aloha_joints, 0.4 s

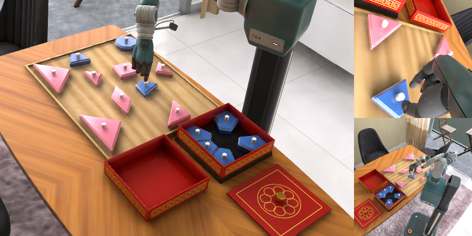R joints 79 108 -98 130 88 -38 -14, 348 -331 821, 0 -1 -100, 85 53 -1, 13, tips 15 27 124, 15 67 125, 7 44 74, -10 40 66, -22 39 60. Torso joints 592. Base. Camera 1622 486 1909, -68 -35 -65, -53 84 9
[1.378, 1.877, -1.711, 2.261, 1.539, -0.655, -0.243, 0.14, 0.015, 0.027, 0.124, 0.015, 0.067, 0.125, 0.007, 0.044, 0.074, -0.010, 0.040, 0.066, -0.022, 0.039, 0.060, 0.592, 0.000, 0.000, 0.000]

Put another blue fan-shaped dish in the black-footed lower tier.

[1.336, 1.843, -1.769, 2.239, 1.470, -0.568, -0.217, 0.09, 0.015, 0.030, 0.124, 0.015, 0.065, 0.125, 0.006, 0.044, 0.073, -0.010, 0.040, 0.067, -0.021, 0.039, 0.059, 0.592, 0.000, 0.000, 0.000]
